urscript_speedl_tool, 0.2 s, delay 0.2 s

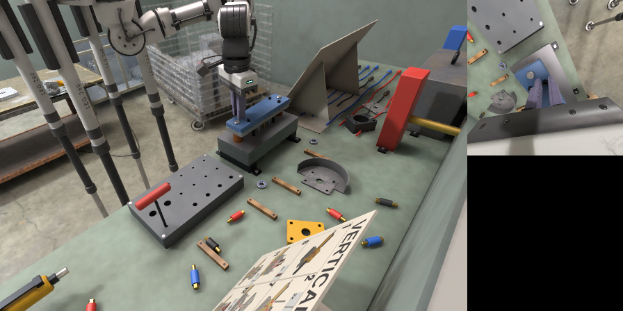R -3 347 626, 0 100 1, -51 -1 86, 14. Base. Camera 1343, -3 62 78, 100 5 0

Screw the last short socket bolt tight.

speedl(in_tool([0.000, 0.000, 0.000, -0.02, -0.01, -2.02]), a=5)
rq_move(224)
set_base([0.000, 0.000, 0.00])
